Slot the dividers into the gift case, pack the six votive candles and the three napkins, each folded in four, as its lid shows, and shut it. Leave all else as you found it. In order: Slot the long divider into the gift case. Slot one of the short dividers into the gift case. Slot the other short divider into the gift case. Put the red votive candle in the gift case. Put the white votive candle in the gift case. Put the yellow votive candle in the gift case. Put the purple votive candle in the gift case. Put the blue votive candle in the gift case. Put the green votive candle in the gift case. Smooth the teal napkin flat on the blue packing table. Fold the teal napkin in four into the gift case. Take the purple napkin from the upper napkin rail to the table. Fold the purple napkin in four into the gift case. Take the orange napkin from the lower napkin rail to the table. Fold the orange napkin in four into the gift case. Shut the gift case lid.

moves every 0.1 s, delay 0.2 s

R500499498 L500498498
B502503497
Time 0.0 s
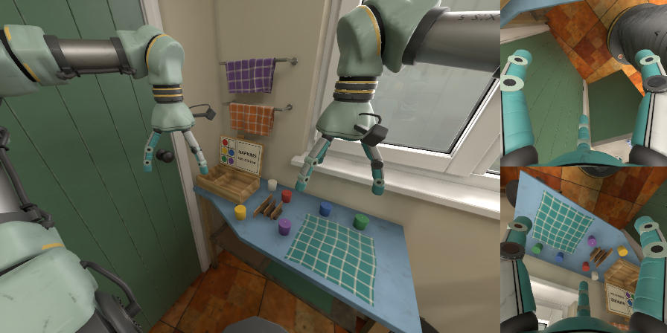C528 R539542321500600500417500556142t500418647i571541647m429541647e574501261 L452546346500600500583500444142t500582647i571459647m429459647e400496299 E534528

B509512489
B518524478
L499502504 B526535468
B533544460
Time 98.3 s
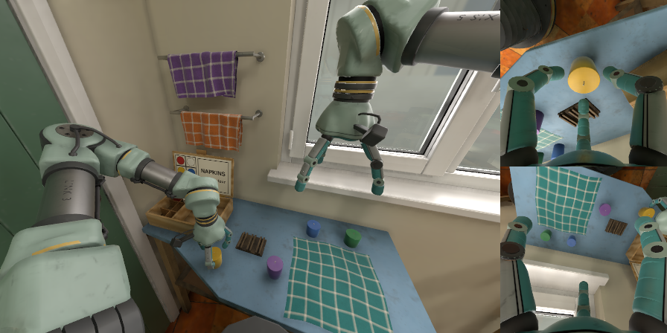C528 R539542321500600500417500556142t500418647i571541647m429541647e574501261 L468619331500600505410498544061t500539647i533481647m467481647e404530328 E534528

L500507499
hold
hold
hold
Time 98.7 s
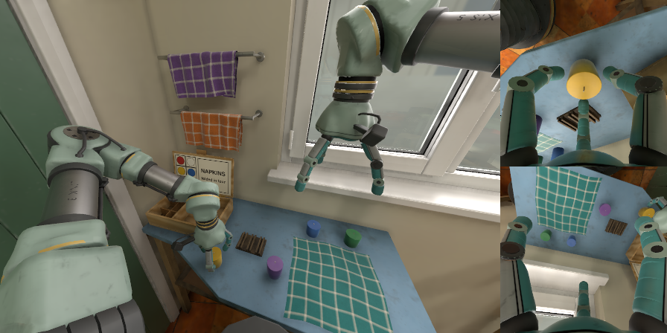C528 R539542321500600500417500556142t500418647i571541647m429541647e574500261 L468623331500600505410498544061t500539647i533481647m467481647e405532329 E534528

hold
Lt500497499i496502499m503502499
Lt500493498i492505498m508505498
Lt500499500i499501500m501501500
Lt500496499i496503499m504502499
Lt500500501i501499501m499499501
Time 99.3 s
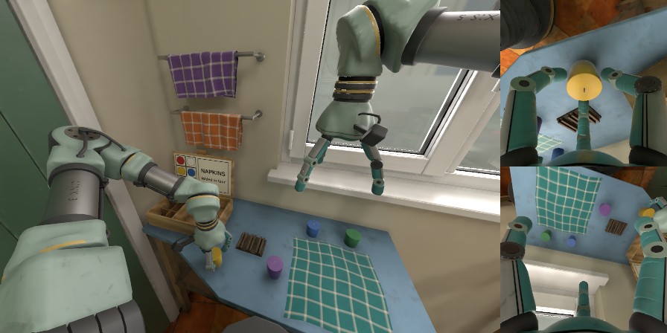C528 R539542321500600500417500556142t500418647i571541647m429541647e574500261 L468623331500600505410498544050t500534646i528484646m472484645e405532329 E534528

Lt500497499i496502499m504502499
Lt500499501i499500501m501500501
Lt500498500i497502500m502501500
Lt500494499i493504498m507504498
Lt500490497i488507495m512507496
Li488507495m512507496
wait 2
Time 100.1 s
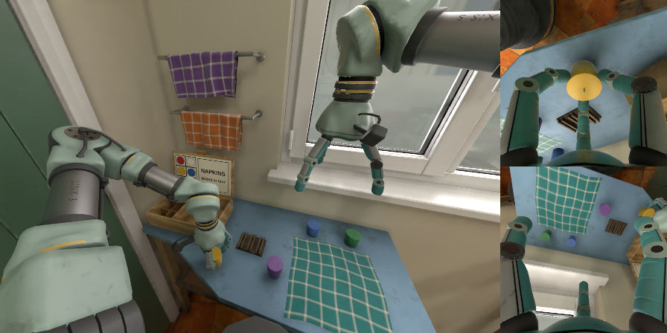C528 R539542321500600500417500556142t500418647i571541647m429541647e574501261 L468623331500600505410498544044t500531646i526485646m474485646e405532329 E534528

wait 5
L500497499
L500494499
L500490499
L500486499
L499480500500498500500
L497474502500496500500
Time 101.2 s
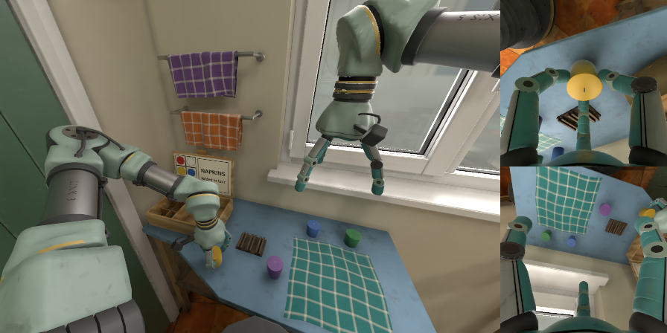C528 R539542321500600500417500556142t500418647i571541647m429541647e574500261 L467621331500600505410498544044t500531646i526485646m474485646e404531328 E534528

L493467505500494500500
L489463509500491500500
L483463515500488500500e477503482
L478467520500484500500e475509482
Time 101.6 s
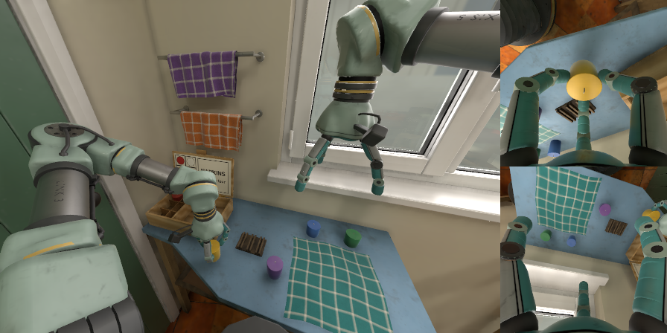C528 R539542321500600500417500556142t500418647i571541647m429541647e574500261 L466614332500600505409498541044t500531646i526485646m474485646e402529326 E534528

L472475527500481500500e473514482
L467482532500479500500e476519484
L463489537501477500500e479522486
L460494539501476500500
